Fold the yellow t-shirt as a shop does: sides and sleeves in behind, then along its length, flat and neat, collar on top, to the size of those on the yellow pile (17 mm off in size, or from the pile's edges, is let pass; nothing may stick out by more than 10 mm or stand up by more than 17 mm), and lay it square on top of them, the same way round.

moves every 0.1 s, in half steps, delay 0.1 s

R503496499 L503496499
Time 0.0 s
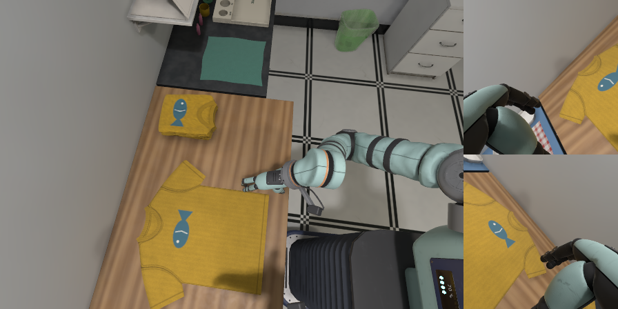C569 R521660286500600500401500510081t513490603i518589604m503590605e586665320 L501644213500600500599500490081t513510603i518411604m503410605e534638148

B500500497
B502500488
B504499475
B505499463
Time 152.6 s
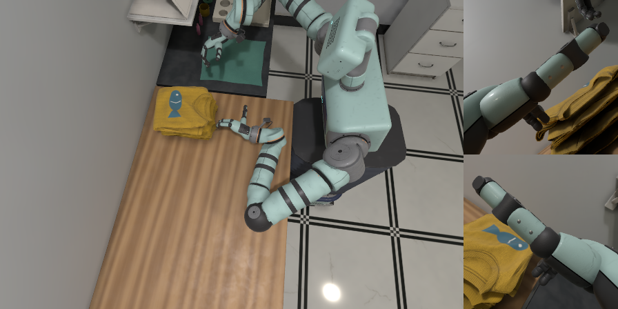C569 R483679407498594465400500506031t603515534i518559605m504558605e545655484 L492708357427563528564577494031t603485535i518441605m503441606e522691271

hold
hold
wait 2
L498498499
hold
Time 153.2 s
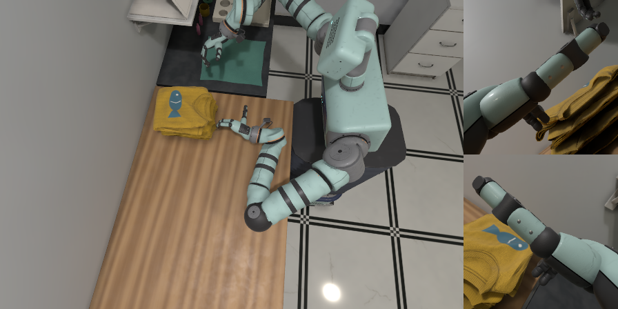C569 R483679407497594465400500506031t603515534i518559605m504558605e545655484 L492708357427563527564577494031t603485535i518441605m503441606e522691271

hold
hold
Li500486500m500486500
Li500483501m500481502
Li500478499m501478501
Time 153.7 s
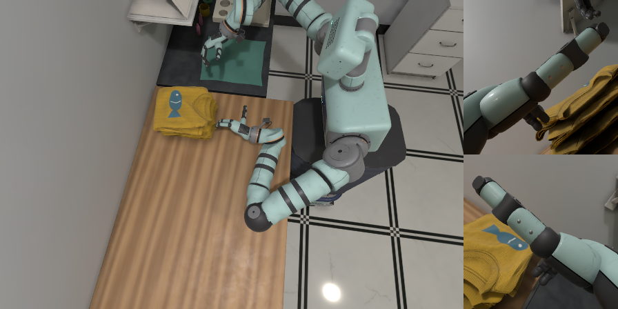C569 R483679407497594465400500506031t603515534i518559605m504558605e545655484 L491708357427563527564577494037t603485535i518435606m503435606e522691271

Li501478496m501478499
Li502479494m500478496
Li502479492m500478494
Li502482491m500480493
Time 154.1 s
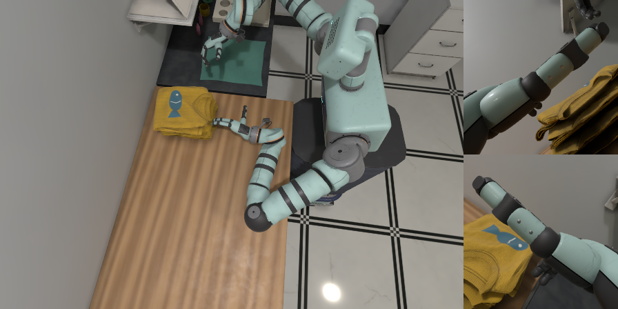C569 R483679407497594465400500506031t603515534i518559605m504558605e545655484 L491708357427563527564577493064t603485535i519408602m504407605e522691271

Li501486493m500485495
Li501491495m500490497
Lm500493497
Li500499499
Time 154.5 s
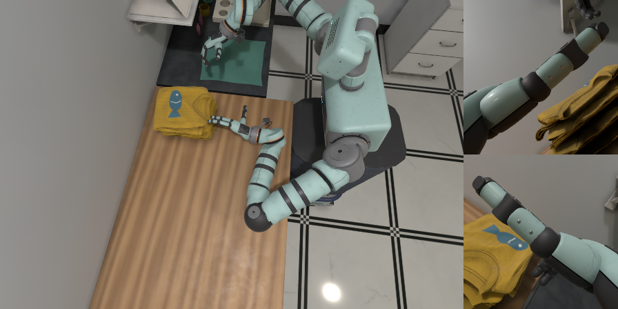C569 R483679407497594465400500506031t603515534i518559605m504558605e545655484 L491708357427563527564577493081t603484535i521391593m504389599e522691271

hold
hold
L500496496500502500500m500499500
L501494491498504499500
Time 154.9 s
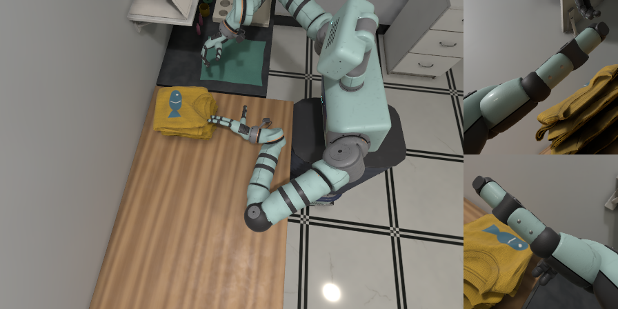C569 R483679407497594465400500506031t603515534i518559605m504558605e545655484 L491708357427563527564577493081t603484535i521391593m504386597e522691271

L501494487497508498500
L499496483498510496500
L497494479498512496500
L498494477496514495500
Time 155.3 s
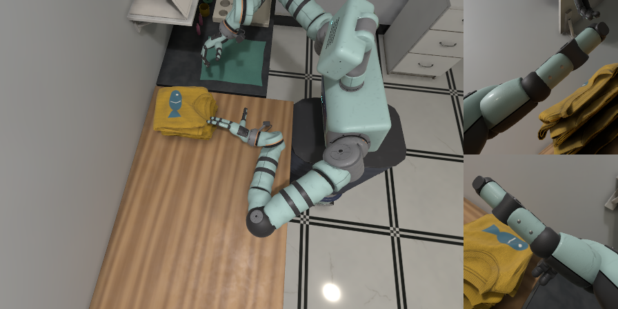C569 R483679407497594465400500506031t603515534i518559605m504558605e545655484 L491707354430565531564575488081t603484535i521391593m504385597e524683264

L497494475496514495500
L495494473496514495500
L494494475494516494500
L495494478494516494500
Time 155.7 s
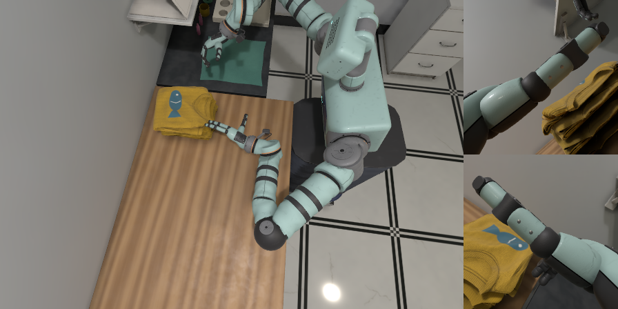C569 R483679407497594465400500506031t603515534i518559605m504558605e545655484 L490707350435568535565573480081t603484535i521391593m504385597e528674257

L495494478496516495500
L495496478496516495500e532458473
L494496480493516496500
L493496481492516497500
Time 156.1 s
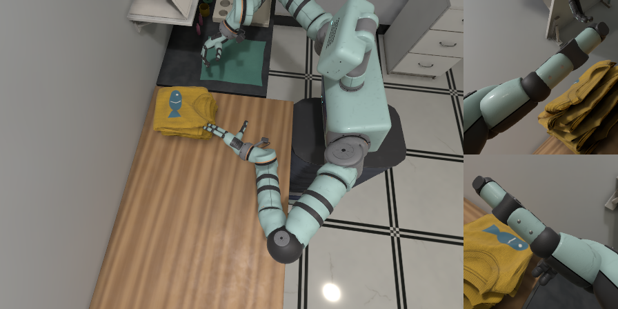C569 R483679407497594465400500506031t603515534i518559605m504558605e545655484 L488707345443571540565570469081t603484535i521391593m504385597e536665250

R504498498501500503500 L490496482492516497500
R505500496501500506500 L488496481491516499500
R505500496501500506500 L488498481490516501500
R506502494502500508500 L487498483491516499500
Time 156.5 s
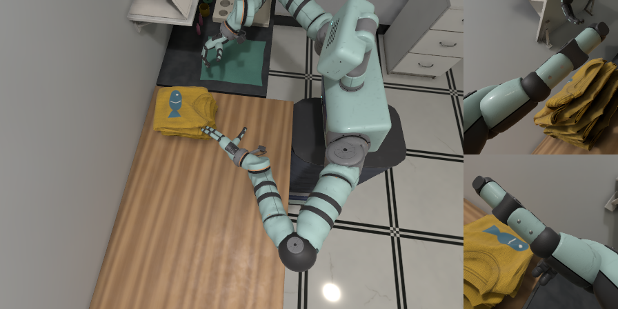C569 R483679407495594465400497506031t603515534i518559605m504558605e545655484 L486707340449575542560566455081t603484535i521391593m504385597e543659246

R507504493502500511500 L485498483491516499500
R508506491503502514500 L484498485491516499500
R509508489503502514500 L482498487493516500500
R510510488502500515500 L482498487492516502500
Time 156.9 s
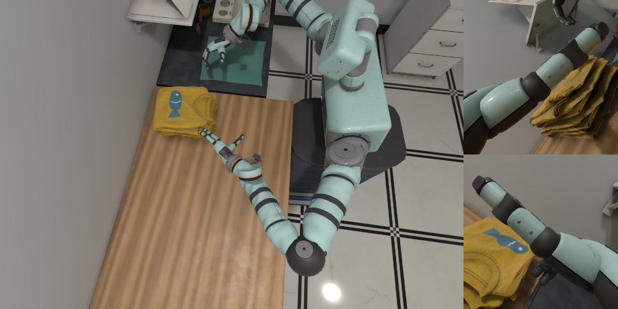C569 R484681405487594467401488507031t603515534i518559605m504558605e545657484 L482707337455578543554562443081t603484535i521391593m504385597e546657244

R510512488504500517500 L484500488491514499500
R512512489504502517500 L484498492491514499500
R510512488504502517500 L486498496490516501500
R510512488504502517500 L486500496493516500500
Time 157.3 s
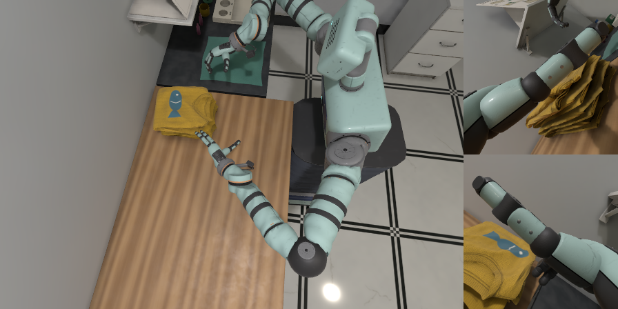C569 R486684402475592470403476507031t603515534i518559605m504558605e544660484 L478707334460581543547558433081t603484535i521391593m504385597e545658244

R511512486504502517500 L485500498494516501500
R511514486504500517500 L485502498494514501500
R511514486504500517500 L484502499494514501500
R511514486502502515500 L484502499494514501500e487544506
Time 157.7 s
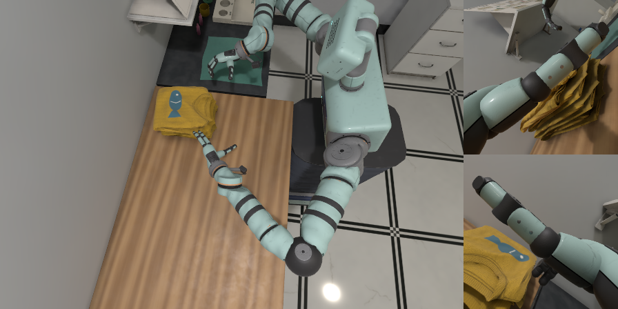C569 R487687400465589473407465507031t603515534i518559605m504558605e542662483 L475708333464583543539555426081t603484535i521391593m504385597e545663244

R510516488504502517500 L482502498494514501500e486544508
R511518486504502517500 L483504497496514500500e484534511
R511518486504504517500 L484504499497516501500
R511516486504504517500 L486502500496516502500
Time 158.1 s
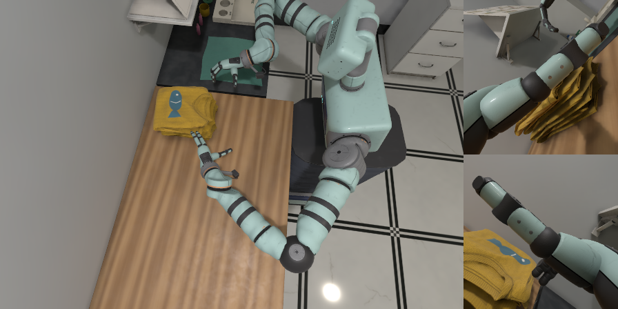C569 R489691396452584476412452508031t603515534i518559605m504558605e538670479 L470710333470585544529552420081t603484535i521391593m504385597e541672246

R511518483505502515500 L488504500494514501500
R511518483505502515500e482532477 L492502502494514501500
R512520484504502517500e483532478 L494502501496514502500
R512520484504502517500 L496502502497512501500
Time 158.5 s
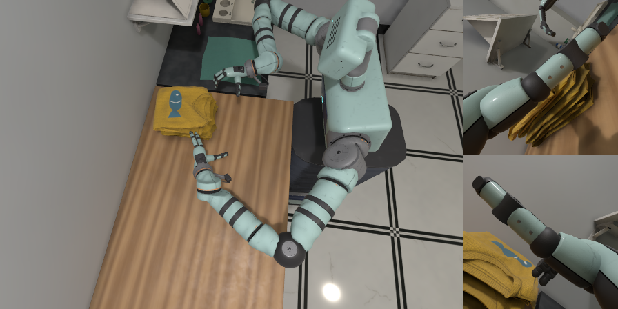C569 R490695393443580479418443508031t603515534i518559605m504558605e535675475 L468711333473586544520549415081t603484535i521391593m504385597e538674248

R512522484504504517500 L498502503497506501500
R510522485504504517500 L500502504
R510522485505502515500 L502502508
R511520486505502515500 L504502509
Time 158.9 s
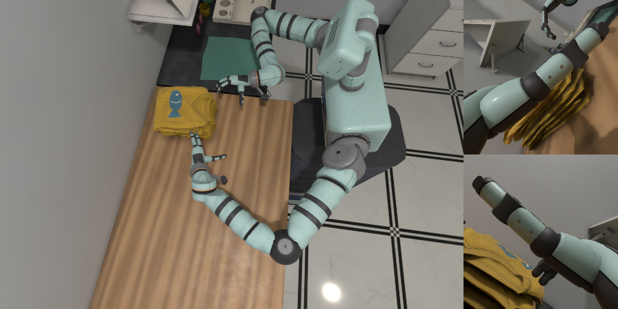C569 R492700390433572483426433508031t603515534i518559605m504558605e532685470 L467713333475586544515548414081t603484535i521391593m504385597e537676250

R510516488504502512500 L504500509
R509516489502502511500 L502500508
R508512491501502510500 L502498508
R507510493500502507500e496508488 L502498508
